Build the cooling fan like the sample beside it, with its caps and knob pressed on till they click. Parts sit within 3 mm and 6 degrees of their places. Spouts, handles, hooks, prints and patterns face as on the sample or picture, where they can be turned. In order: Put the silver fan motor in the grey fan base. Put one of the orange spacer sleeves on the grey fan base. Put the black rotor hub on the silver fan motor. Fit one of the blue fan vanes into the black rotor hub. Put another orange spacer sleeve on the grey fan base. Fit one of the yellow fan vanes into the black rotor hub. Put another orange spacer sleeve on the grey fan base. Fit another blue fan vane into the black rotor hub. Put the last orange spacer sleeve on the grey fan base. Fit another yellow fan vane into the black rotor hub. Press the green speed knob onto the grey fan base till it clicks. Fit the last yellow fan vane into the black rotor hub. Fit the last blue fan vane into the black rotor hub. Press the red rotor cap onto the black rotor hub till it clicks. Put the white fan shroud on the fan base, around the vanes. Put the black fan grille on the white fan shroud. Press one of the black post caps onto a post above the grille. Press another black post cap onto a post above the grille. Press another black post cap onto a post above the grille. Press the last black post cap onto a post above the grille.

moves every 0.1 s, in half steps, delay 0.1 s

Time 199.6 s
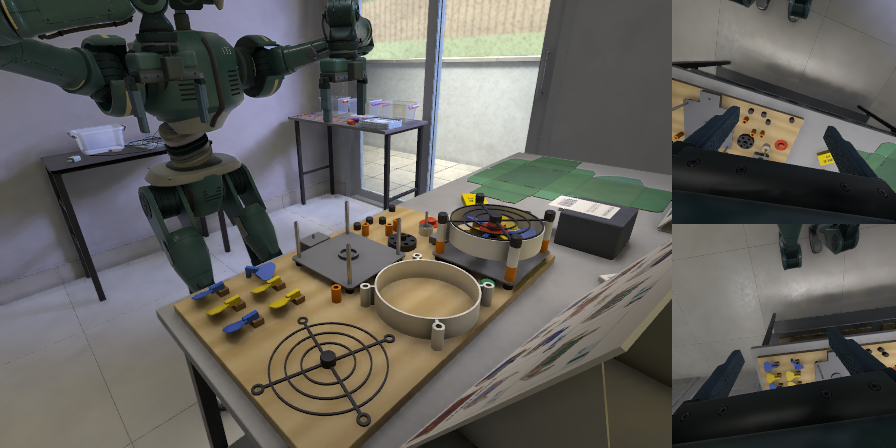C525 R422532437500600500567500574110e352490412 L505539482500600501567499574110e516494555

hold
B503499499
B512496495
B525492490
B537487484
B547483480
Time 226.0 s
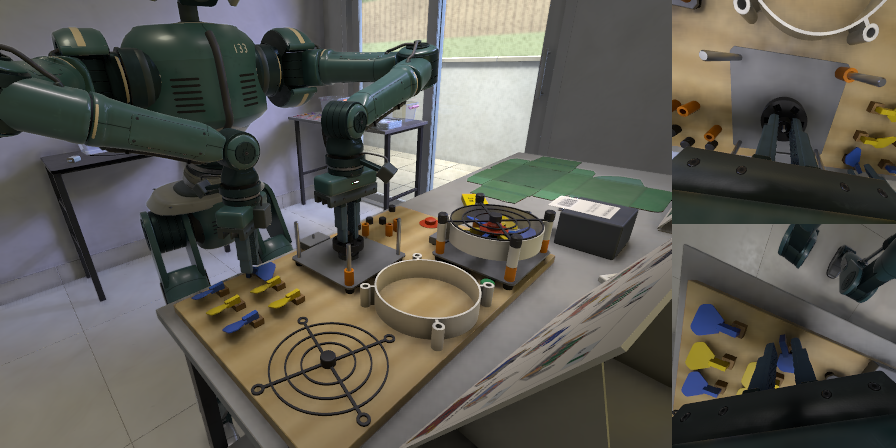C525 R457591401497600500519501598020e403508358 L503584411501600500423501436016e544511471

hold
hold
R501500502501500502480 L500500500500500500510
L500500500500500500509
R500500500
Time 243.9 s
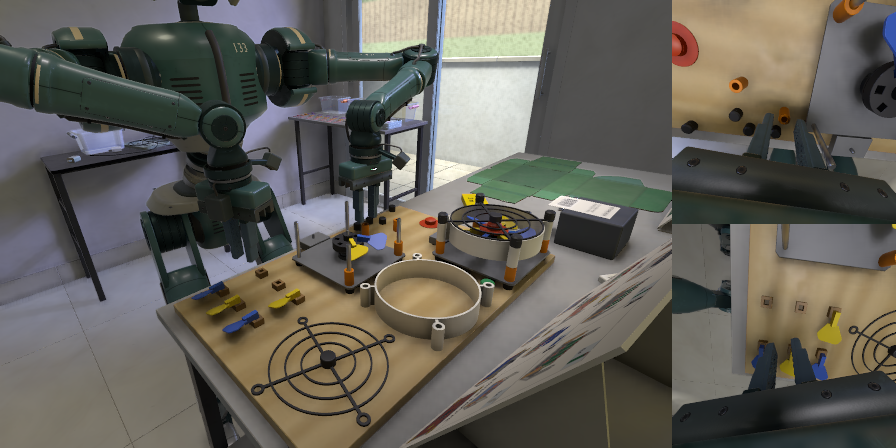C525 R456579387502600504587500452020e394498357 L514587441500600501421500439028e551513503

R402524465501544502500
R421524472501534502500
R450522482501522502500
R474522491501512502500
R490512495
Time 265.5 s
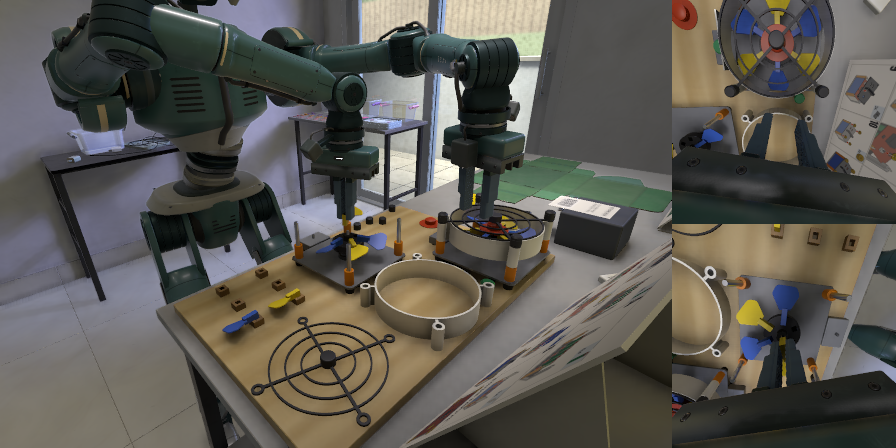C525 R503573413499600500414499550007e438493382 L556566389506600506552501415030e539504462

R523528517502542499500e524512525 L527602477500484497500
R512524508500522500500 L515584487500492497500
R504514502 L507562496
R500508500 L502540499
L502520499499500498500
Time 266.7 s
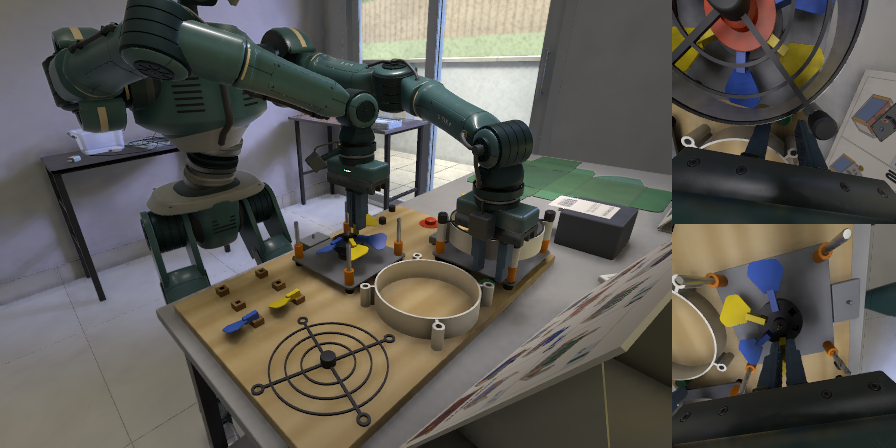C525 R507579416500600502430499572007e443496387 L561589385507600506561500421030e529519450

R500510500
R502510499
R500510500
R500510500
R500510500
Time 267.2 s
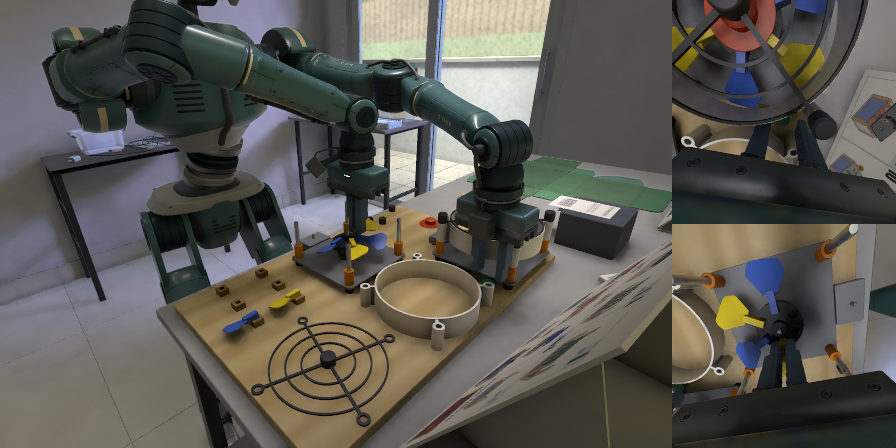C525 R507582416500600500430500571007e444497388 L561589385507600506561500421030e529519450

R500506500
hold
hold
hold
L500516500
L500530500
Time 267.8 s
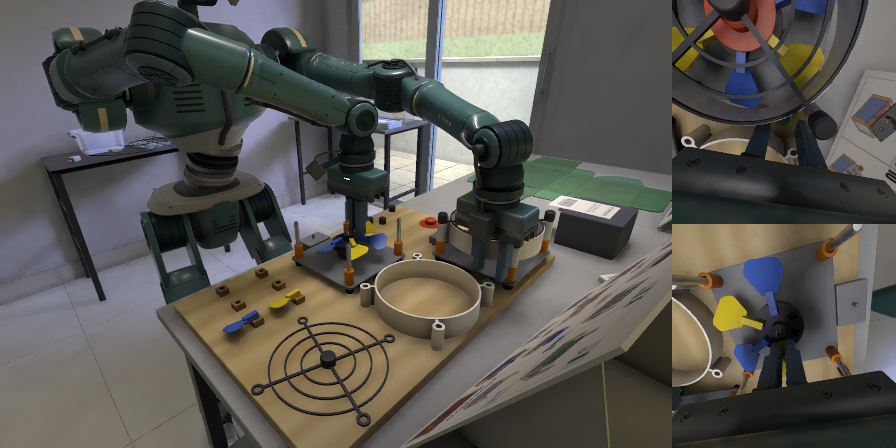C525 R507583416500600500430500571007e444498388 L561589385507600506561500421030e529519450

L498534501
L500526500
L500514500
L500506500
hold
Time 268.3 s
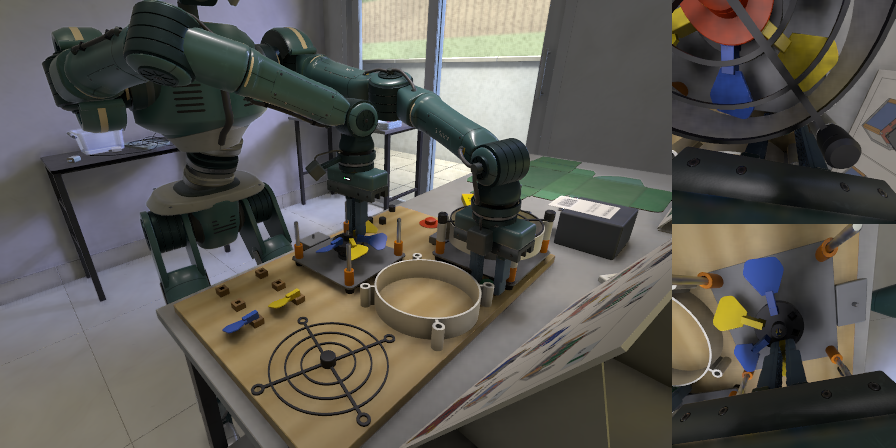C525 R507583416500600500430500571007e444498388 L561596385507600506561500420030e527523448

R500500500500500500510 L500500500500500500469
R500500500500500500506
hold
hold
hold
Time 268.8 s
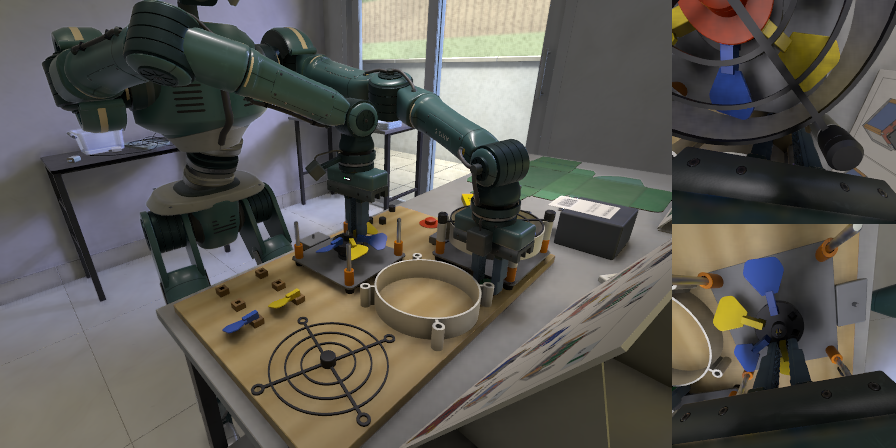C525 R507583416500600500430500571013e444498388 L561596385507600506561500421022e527523448

hold
R499486498 L500484500
R497472497501494502507 L498466501
R490468488501470502500 L493440504
R479474476498444501500 L485422507500504500500
R472484464498422501500 L470412517501508502500
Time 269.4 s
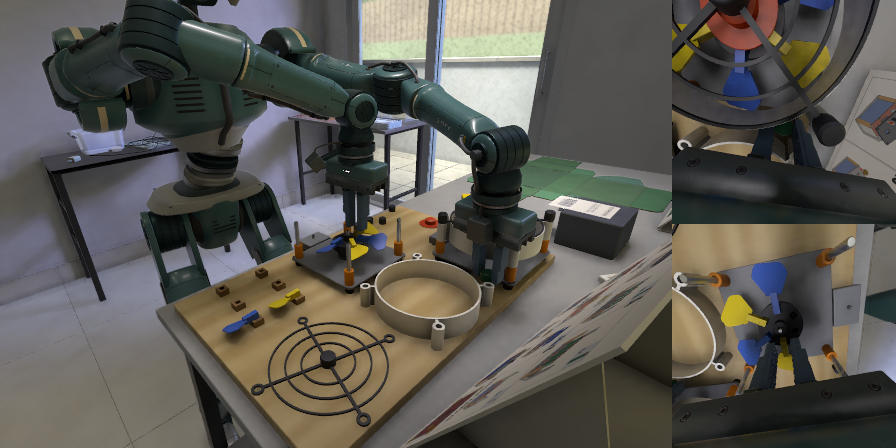C525 R506578415499600501424499565020e443496386 L560589385508600506561500421022e530519451

R467492458498408501500 L452414527501512502500
R462498456498402501500 L437422537500516500500e539438556
R462500456497400500500 L424434543500520500500
R464502457497400500500 L412452551501522502500
R465506456498400501500 L405468555501526502500
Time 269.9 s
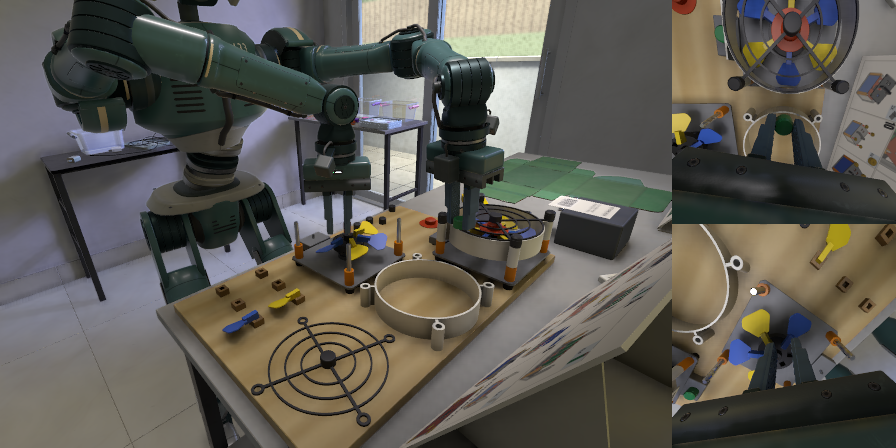C525 R497576404500600498401500488020e433495376 L547568393509600504551499414022e541503465

R465508456498398501500 L402484557501526502500
R465508456500398500500 L400494558501526502500
R464510457500400500500 L400506558503526503500
R464512457500400500500 L399516557501526502500
R464514457502398499500 L400526556501526502500
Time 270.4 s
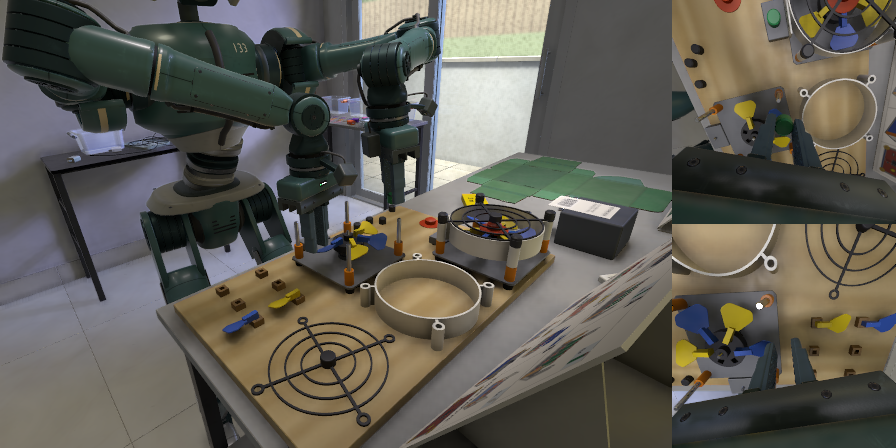C525 R488578393503600499450500414020e421498367 L521563408509600503529500404022e545499475

R464514457502400499500e450514475 L403534556501526502500
R465518459502402499500e453512479 L406542553501524502500
R465520462500406500500e459516482 L414550550501524502500
R470520468500420500500e468512487 L426554542501520502500
R478518474500438500500e477512491 L438556535501516502500
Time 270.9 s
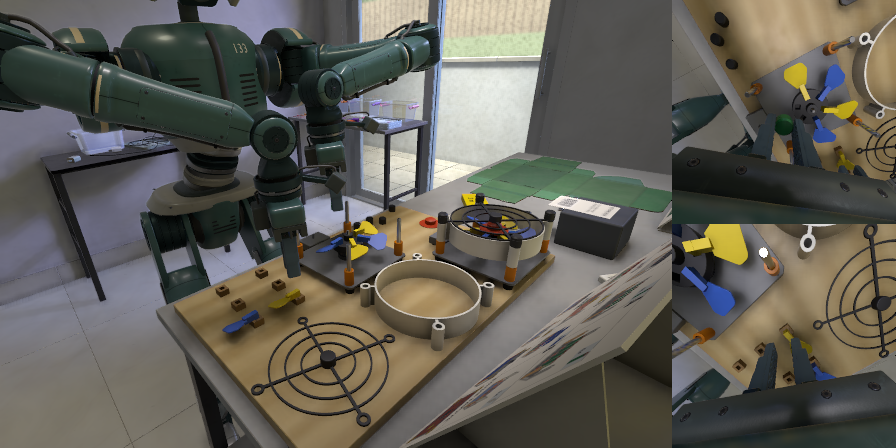C525 R479582381504600503536501407020e408502360 L496573422509600501506500400022e544503473

R486516483501458502500 L454552526500512500500
R491514489501474502500 L470546517500508500500
R496508495500488500500 L484534509
R499504498 L493524504e495508491
L498514501
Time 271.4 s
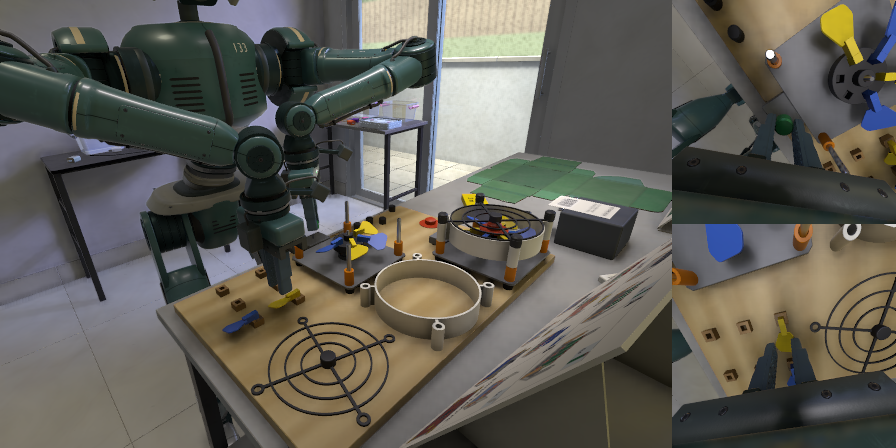C525 R475586377503600504567501426020e404505359 L485586428509600500496501400022e542510466

L500506500
hold
hold
L500500500500502500500
hold
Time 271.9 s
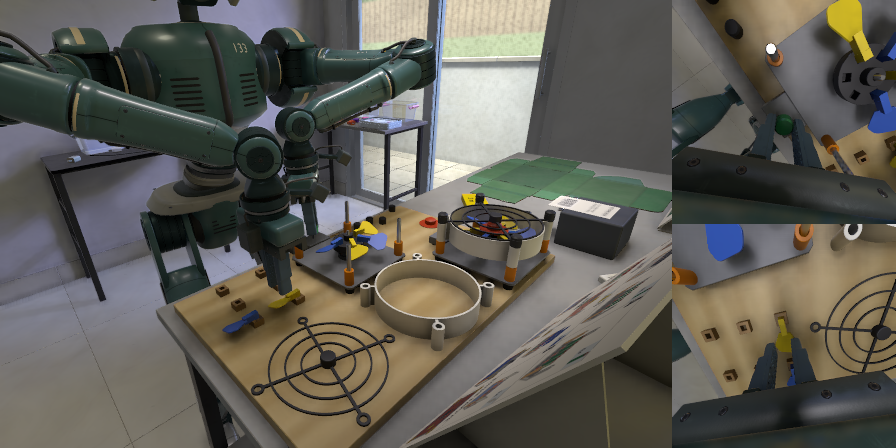C525 R475586377503600504567501426020e404505359 L485587429509600500496501400022e541510466

hold
L500502500
L500506500
L500508500
L500510500
L500510500
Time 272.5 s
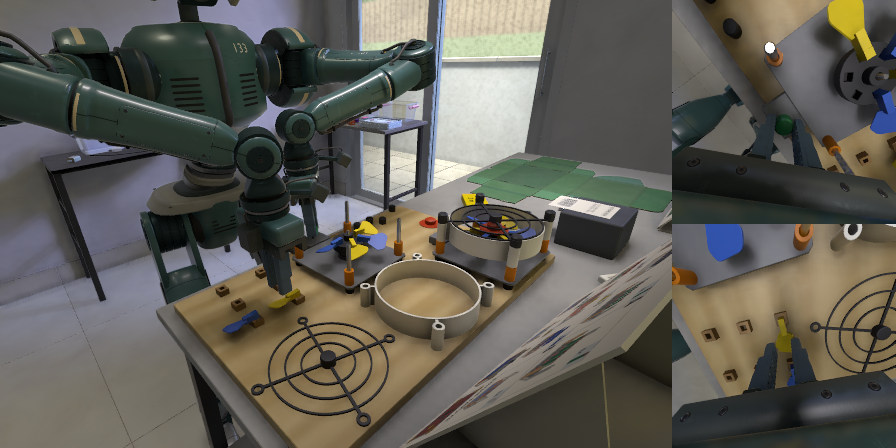C525 R475586377503600504567501426020e404505359 L485589429509600500496501400022e541511466

L500512500
L503518500
L503524500
L501524502500498500500
hold
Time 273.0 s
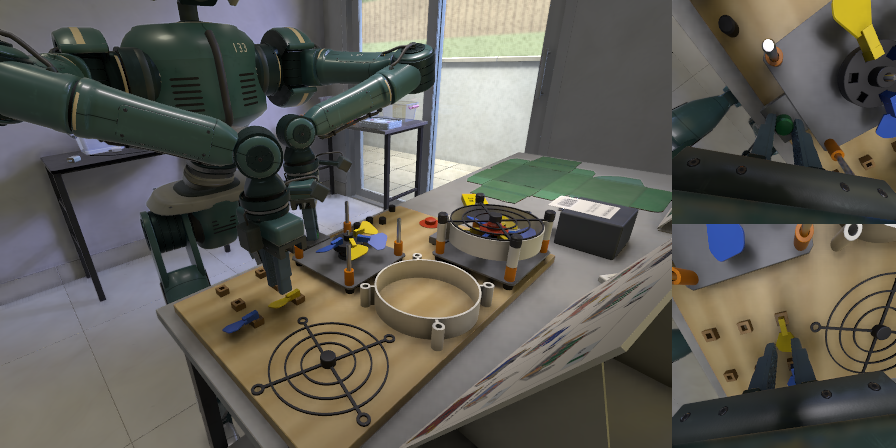C525 R475586377503600504567501426020e405505359 L485591429509600500496500400022e541512466

hold
hold
R514498507
R524500516
R526516518 L500516500
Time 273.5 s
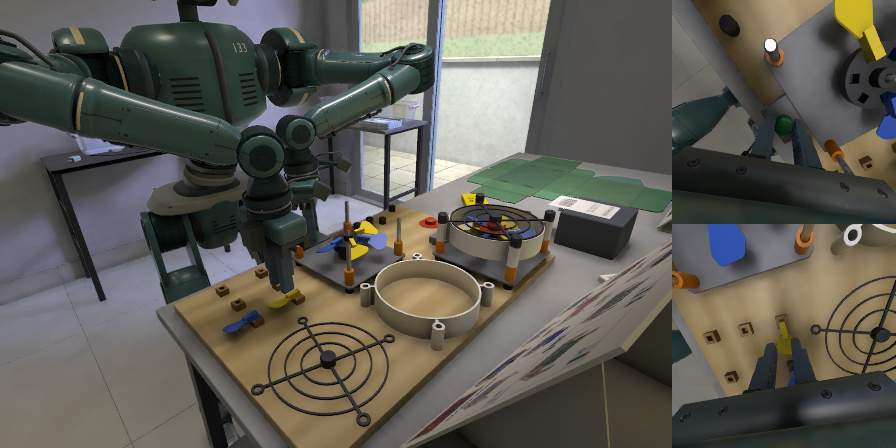C525 R477586379503600504567501426020e405505359 L485591429510600500496500400022e541512465

R519532513502500499500 L500510500
R511534504 L500504500
R503524500 L500500500
R500512500500500500500
R500504500
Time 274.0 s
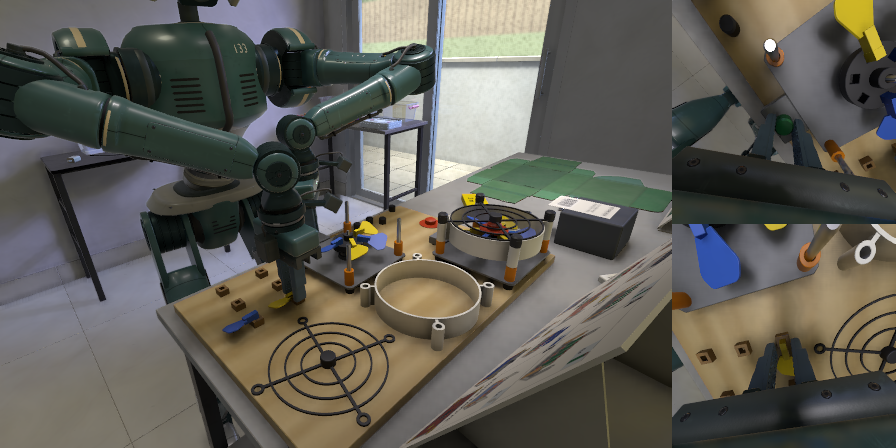C525 R480592381504600505567501426020e410509361 L485591429509600500496501400022e541513466

hold
R500502500500500500480 L500500500500500500510
L500500500500500500509
hold
hold
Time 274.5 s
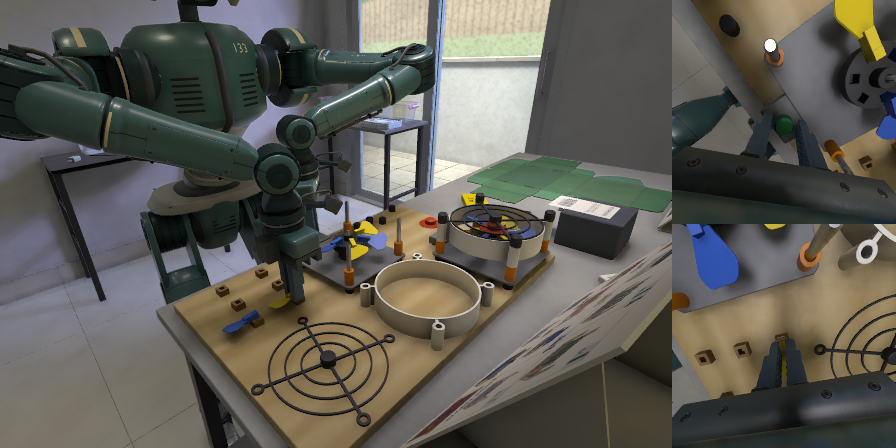C525 R480593381504600505567501425007e410510361 L485591429509600500496500400031e541513466

hold
hold
R500488500 L502486499
R503472503500502500500 L503466500500502500506
R509456513500512500500 L512438505500506500500
R516444528500524500500 L527420511501510502500e522446544
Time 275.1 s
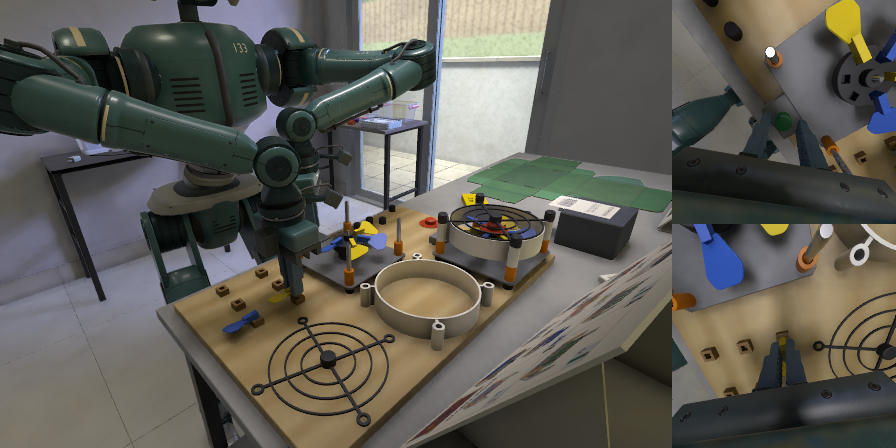C525 R480589381504600505565501424007e410508361 L486586429509600500495501400037e542511466

R522440544500538503500 L559424520500522503500e533448582
R529438556498550504500 L586440530501532504500
R536444567498560504500 L605468537501538504500
R539452574498566504500e555462537 L615488539501542504500
R542466577500570503500e560468543 L615508539503544503500
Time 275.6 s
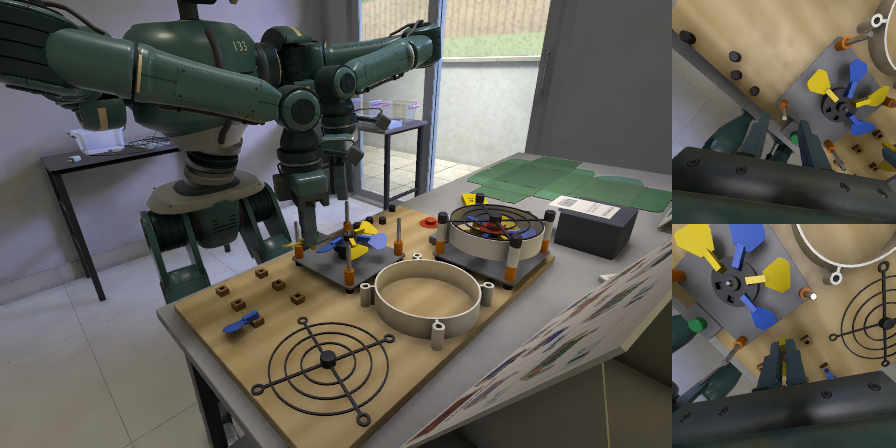C525 R487573395502600502528502404007e418499365 L506571436505600498470500404037e549501490

R541482576500570503500 L615518539503544503500
R532506562500556503500 L613528538503544503500
R523526546500542503500 L612538539503544503500
R515534530500528500500 L605544537503540500500e491514557
R510532518500516500500 L597548533503538500500e492510541
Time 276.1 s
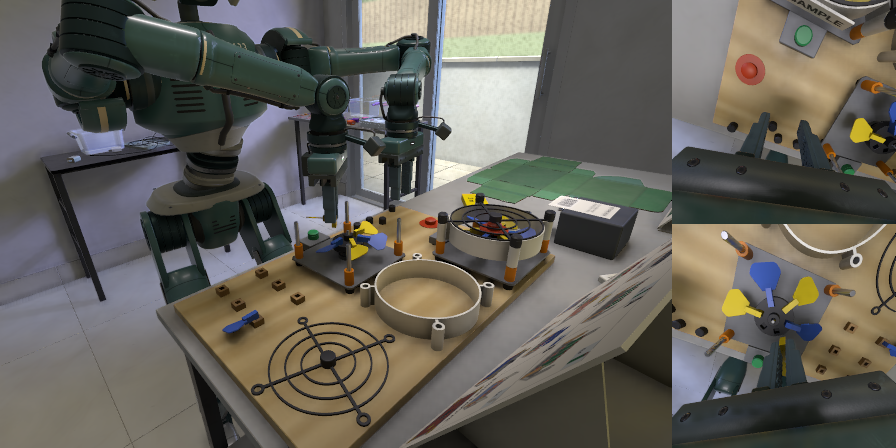C525 R496573412500600501478501403007e432495376 L536578447501600499436500423037e550507517

R505526509500508500500 L577546526503530500500e496510520
R501518502 L558544519503522500500
R500510500 L533534511500514500500
R500506500 L515524506500508500500
L506512500
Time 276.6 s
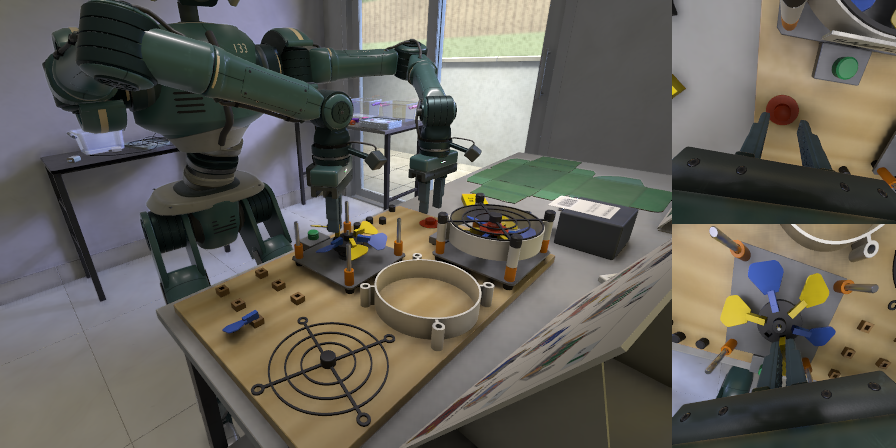C525 R496579413500600501472501404007e435498377 L552588452500600501421500438037e548509523

hold
L500500500
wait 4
R500502500
R500506500
R500510500501500502500
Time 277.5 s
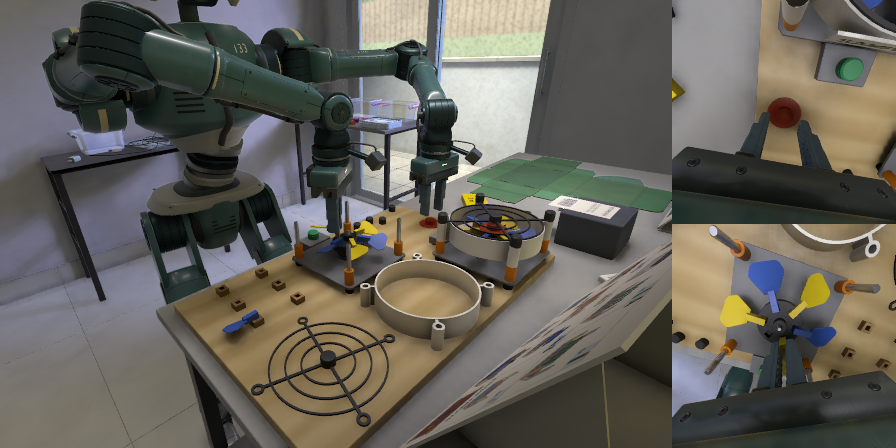C525 R496579413500600501473501404007e435499377 L552589452500600501421501439037e548510523

R500510500
R498510501
R500512500
R500512500
R499508498
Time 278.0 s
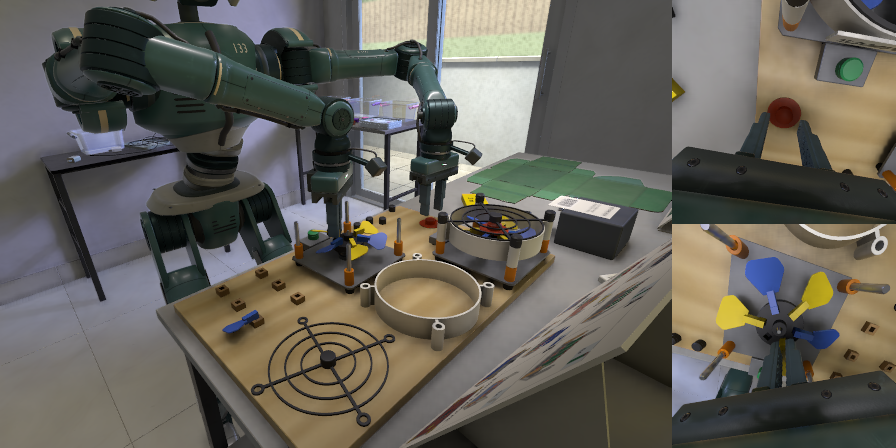C525 R496581413499600502473502404007e436500378 L552589452500600501421501439037e548510523

hold
hold
R500500500
hold
R500500500500500500510
R500500500500500500506
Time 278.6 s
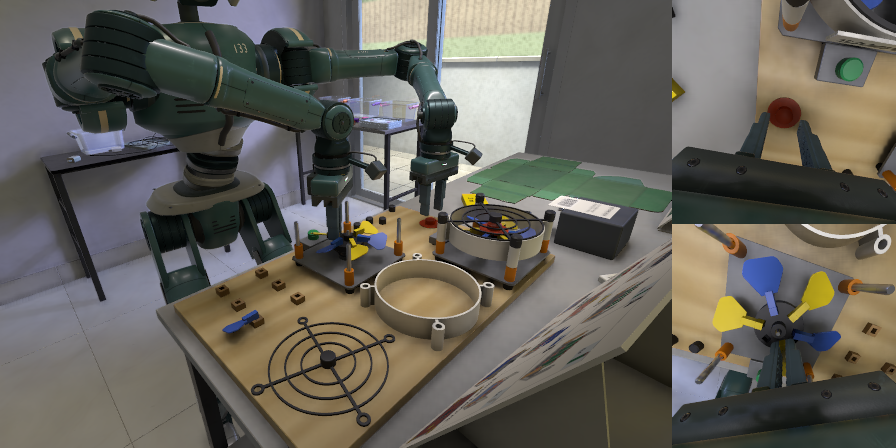C525 R496583413499600502472502404007e436501377 L552589452500600501421501439037e548510523

hold
hold
R500492500
R499480498
R489474483499490498507
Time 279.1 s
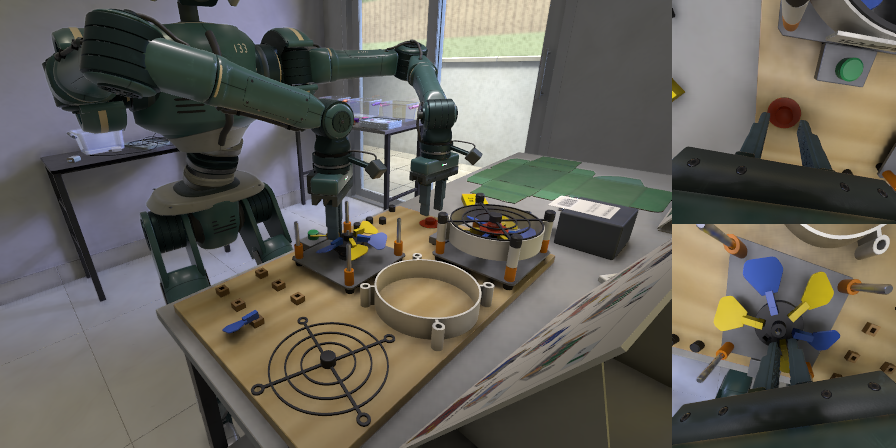C525 R496581413499600502472502404013e436501377 L552589452500600501421501439037e549510523

R471478456499472498500
R453488429500456497500
R439498410500444497500
R433506402500438497500
R430510399500436497500
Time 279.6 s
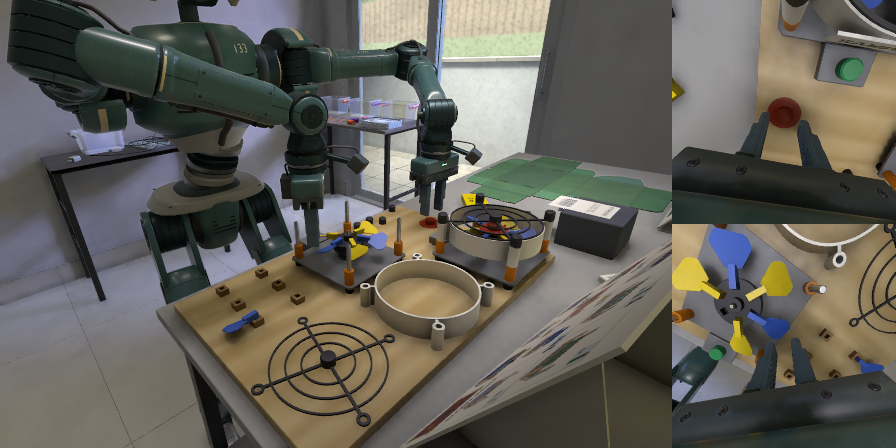C525 R486578397502600501507501400020e423498368 L552589452500600501421500439037e548510523

R430516402502438499500
R434520407502440499500e413514469
R443522417502446499500e427512478
R453522432502456499500e440514485
R466522453502468499500e461514491
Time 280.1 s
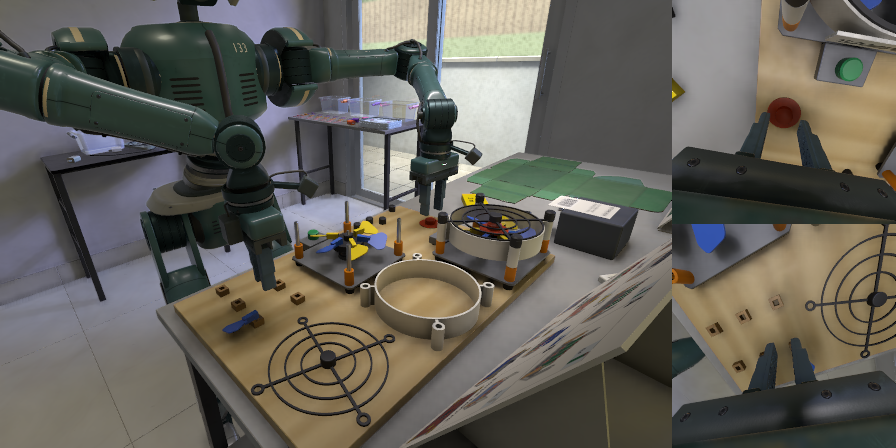C525 R469582373503600504557501418020e399501358 L552589452500600501421500439037e549510523

R481520471500480500500
R491514487
R497506497500498500500
hold
hold
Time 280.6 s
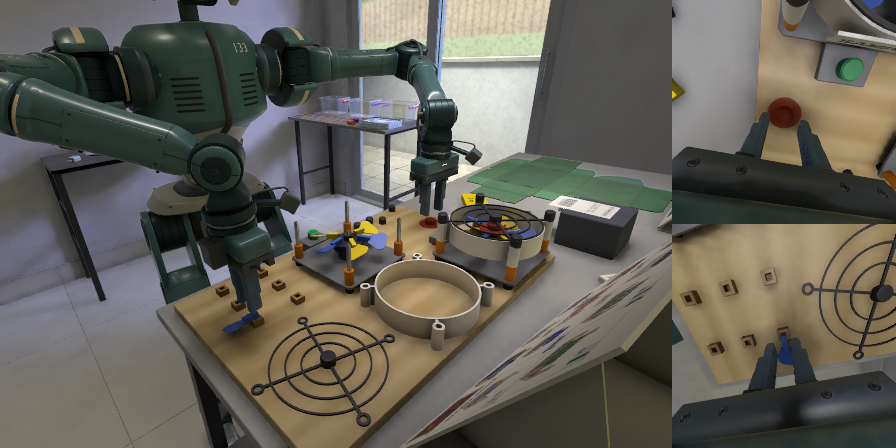C525 R465586367504600505567501425020e394504357 L552589452500600501421501439037e549510523

hold
hold
hold
R501500502
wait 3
R500514500
R500530500
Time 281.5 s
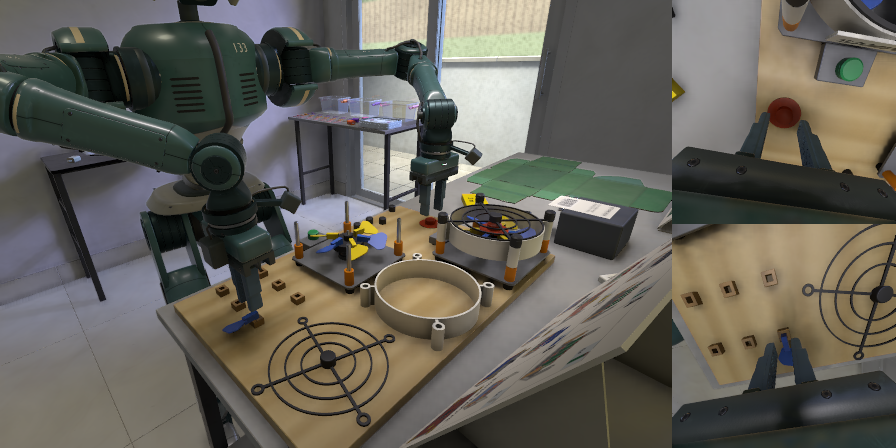C525 R465586368504600505566501425020e394504357 L552589452500600501421501439037e549510523

R500534500
R500526500
R500514500
hold
hold
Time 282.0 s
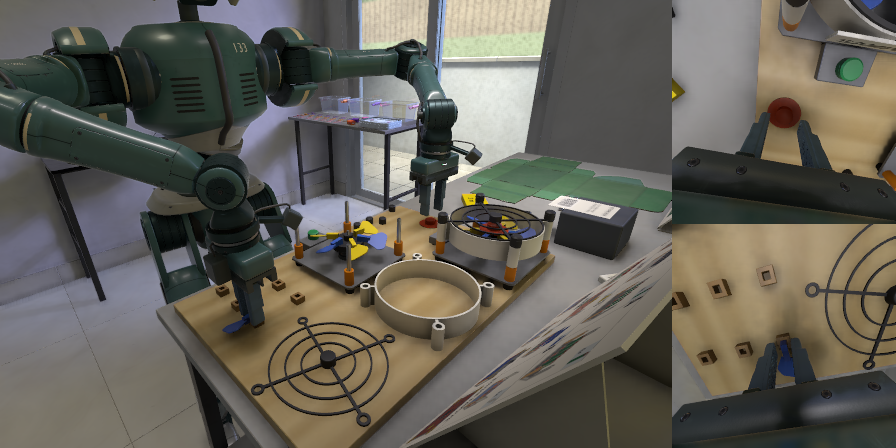C525 R465592368504600505566501425020e395507357 L552589452500600501421501439037e549510523

R500500500500500500480
hold
hold
hold
hold
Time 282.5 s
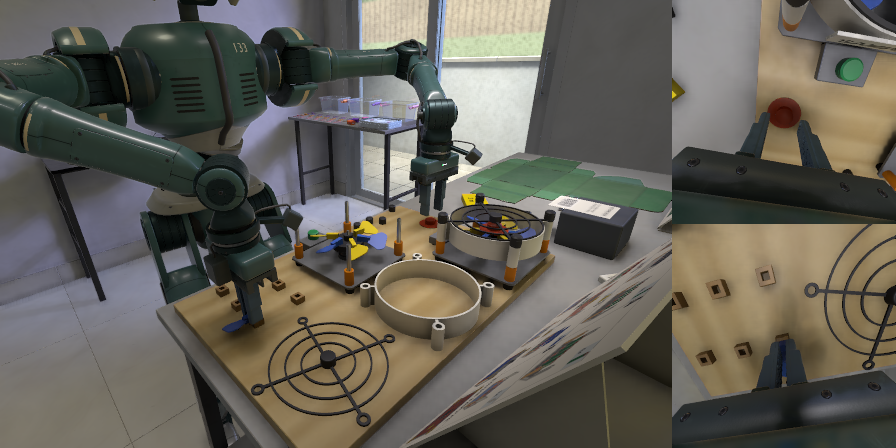C525 R466592368504600505566501425007e395507357 L552589452500600501421501439037e549510523

hold
R500484500
R504464505500506500500
R519440526500530500500
R538428551498560501500
R554430573497584503500e558450519
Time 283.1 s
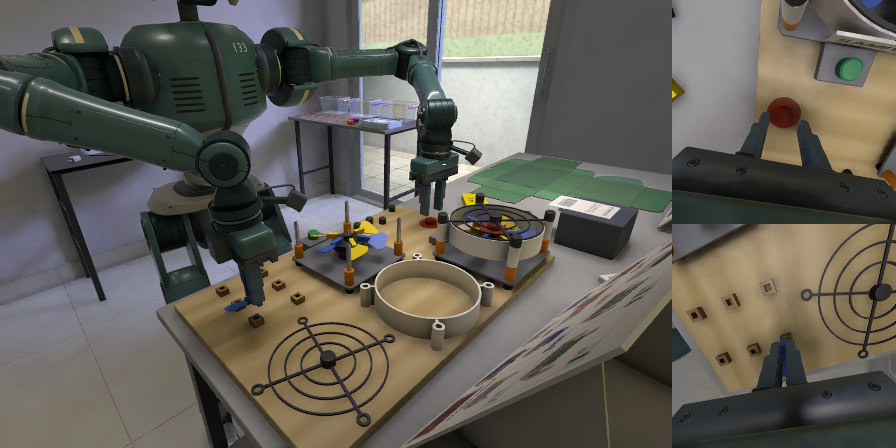C525 R468583371504600504554501416007e395504357 L552589452500600501421501439037e549510523

R564442585498600501500e576452528
R565456589500606503500e585460535
R565466589500608503500e586466543
R565476589501608502500
R565484592501606502500
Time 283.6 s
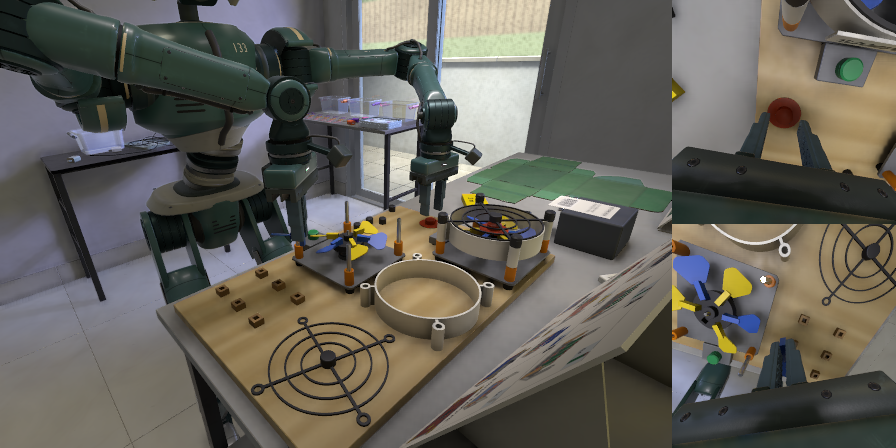C525 R484571394502600500466501406007e415493365 L552590452500600501421501439037e549510523

R562496589501604502500
R560508586501602502500
R551526569502584499500
R537540553502564499500
R520540530502538499500
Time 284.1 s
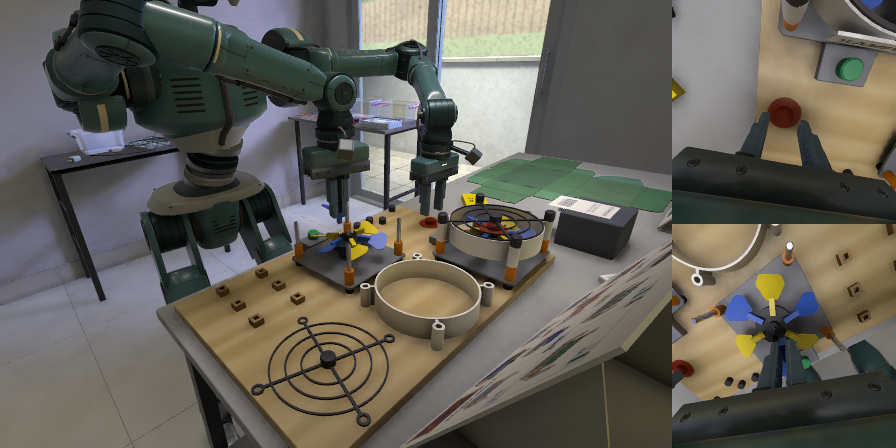C525 R499573415500600500407500464007e436491380 L552589452500600501421501439037e549510523

R509530513502516499500
R504518502
R500508497
R499502498
hold
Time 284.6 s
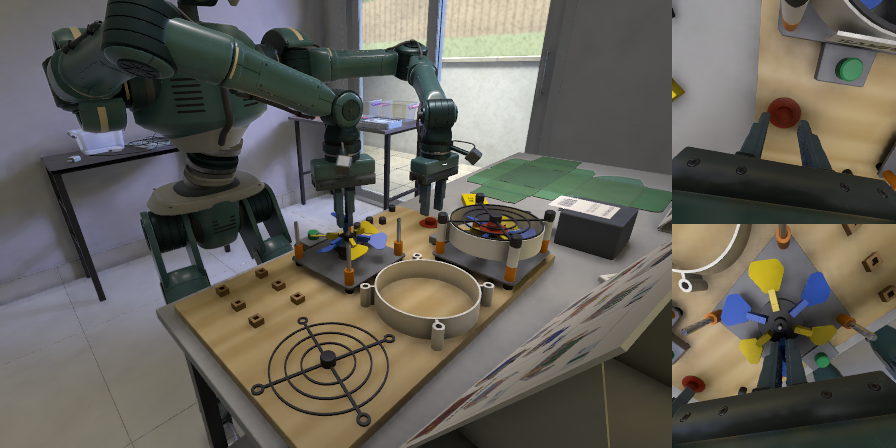C525 R501579418501600501403501476007e440495383 L552589452500600501421501439037e549510523

R500500500
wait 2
R500502500498500501500
R500506500497500500500
R500510500
R500510500
R500510500
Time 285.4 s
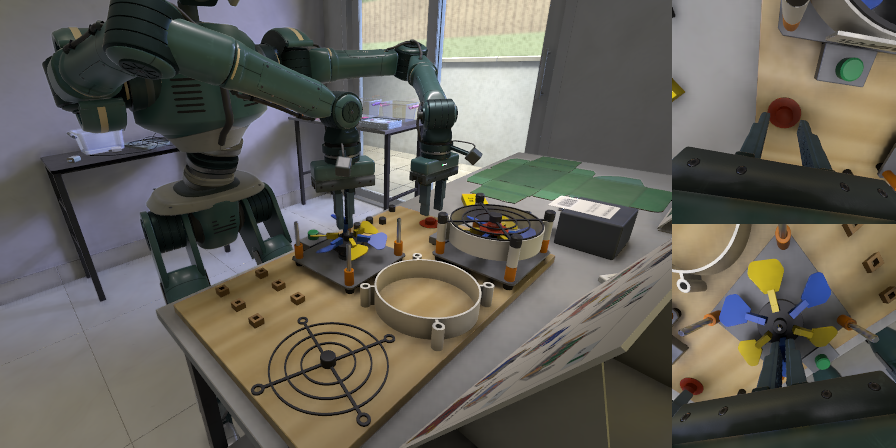C525 R501580418501600500403501475007e441496384 L552589452500600501421501439037e549510523

R500510500
R500510500
R500510500
hold
hold
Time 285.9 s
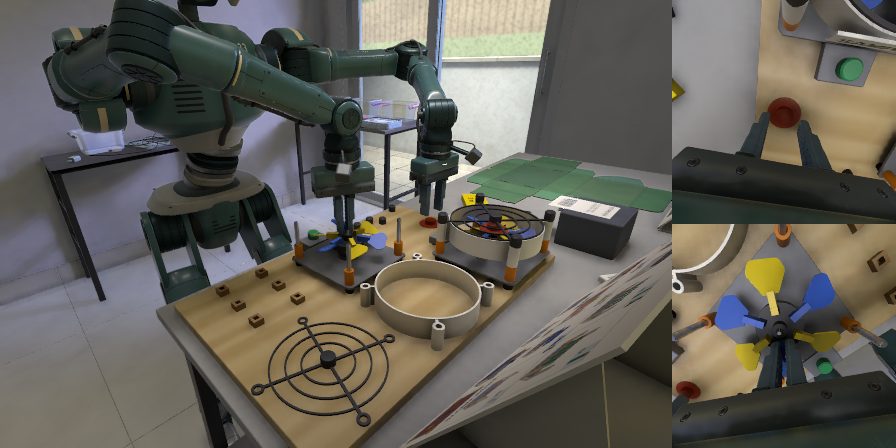C525 R501583418501600500403501476007e441497384 L552589452500600501421501439037e549510523

hold
L500516500
L500530500
L500532500
L500526500
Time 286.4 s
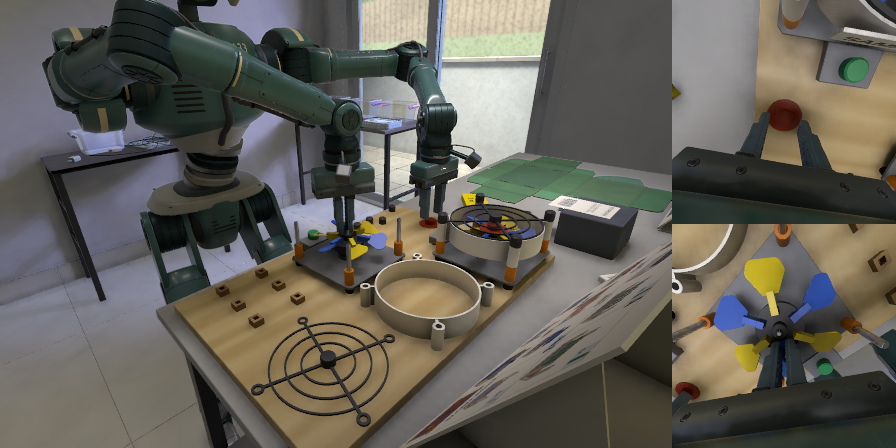C525 R501583418501600500403501476007e441497384 L552593452500600501421501439037e549511522

L500516500
hold
hold
R500500500500500500510 L499498498500500500463
R500500500500500500506
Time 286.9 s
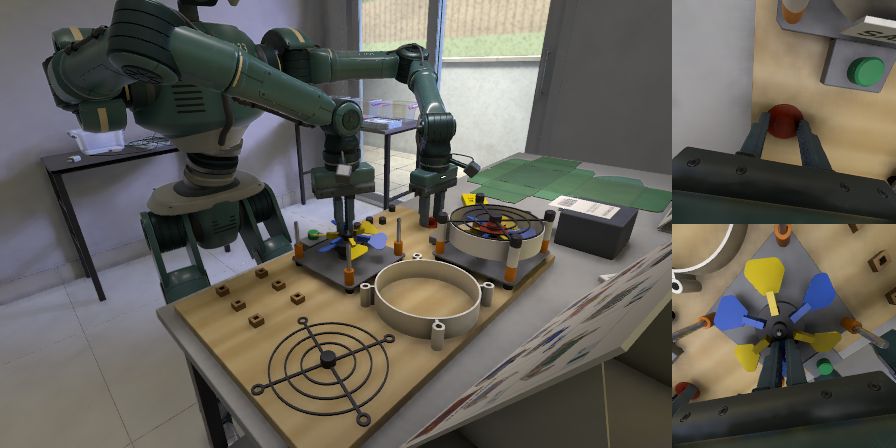C525 R501583418501600500403501476007e441497384 L552596452500600501421501439037e549512521

L500500500
hold
hold
hold
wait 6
R500486500 L495488497
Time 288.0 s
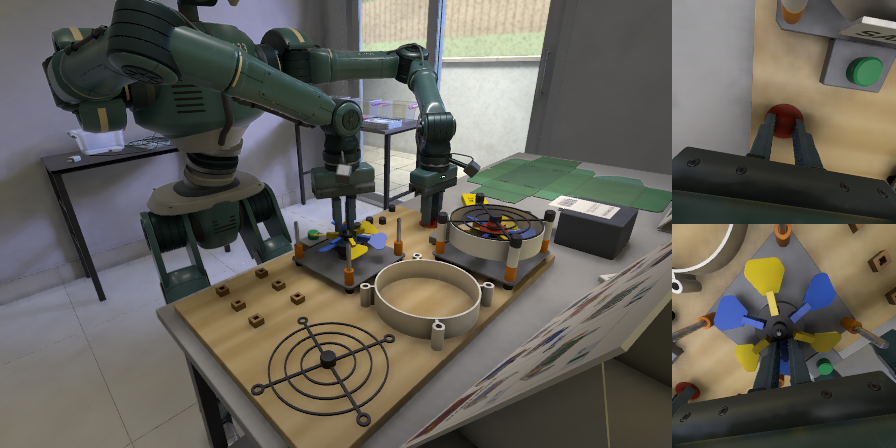C525 R501583418501600500403501476013e441497384 L552596452500600501421501439023e549512521

R502470493498498501504 L485472489
R507458465497496500500 L460456466
R513454434497494500500 L432452442e508480451
R518460404497492500500 L414452426e510478426
R521472385496490498500 L407456421500500500500e507480413
